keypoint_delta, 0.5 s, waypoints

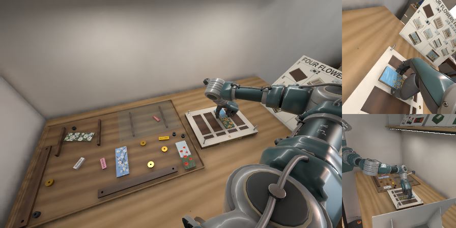R 276 521 490, 1 100 -1, 96 0 28, 46, tips 15 14 124, 24 75 126, 6 75 126, -10 43 56, -22 41 51. Base. Head -38 46. Camera 560, 0 72 69, 100 0 0

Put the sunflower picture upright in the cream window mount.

R500501500495499499507500502t500499500i500505500m500502500r500500500l500500500 B500500500
